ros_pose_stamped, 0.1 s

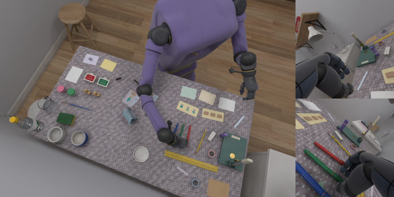R 674 -377 31, 0 0 -100, 71 71 -1, 22, tips 17 21 106, 26 59 106, 7 59 106. L 605 50 157, 33 -6 -94, -93 16 -34, 22, tips 16 -21 105, 26 -58 106, 7 -58 106. Camera 672 -563 1008, -31 13 -94, 42 91 -1
right_pose: {position: {x: 0.6739, y: -0.3765, z: 0.0307}, orientation: {x: -0.382, y: -0.924, z: 0.003, w: 0.001}}
right_gripper: {position: 0.0224}
right_thumb: {thumb_x: 0.0168, thumb_y: 0.0211, thumb_z: 0.1060}
right_index: {index_x: 0.0263, index_y: 0.0591, index_z: 0.1064}
right_middle: {middle_x: 0.0072, middle_y: 0.0591, middle_z: 0.1064}
left_pose: {position: {x: 0.6055, y: 0.0499, z: 0.1570}, orientation: {x: -0.635, y: 0.753, z: -0.133, w: 0.110}}
left_gripper: {position: 0.0216}
left_thumb: {thumb_x: 0.0164, thumb_y: -0.0213, thumb_z: 0.1054}
left_index: {index_x: 0.0263, index_y: -0.0585, index_z: 0.1061}
left_middle: {middle_x: 0.0072, middle_y: -0.0585, middle_z: 0.1061}

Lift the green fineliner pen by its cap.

right_pose: {position: {x: 0.6743, y: -0.3770, z: 0.0248}, orientation: {x: -0.385, y: -0.923, z: 0.003, w: 0.001}}
right_thumb: {thumb_x: 0.0168, thumb_y: 0.0213, thumb_z: 0.1060}
right_index: {index_x: 0.0263, index_y: 0.0598, index_z: 0.1065}
right_middle: {middle_x: 0.0072, middle_y: 0.0598, middle_z: 0.1065}
left_gripper: {position: 0.0217}
left_thumb: {thumb_x: 0.0166, thumb_y: -0.0210, thumb_z: 0.1054}
left_index: {index_x: 0.0263, index_y: -0.0587, index_z: 0.1062}
left_middle: {middle_x: 0.0072, middle_y: -0.0587, middle_z: 0.1062}
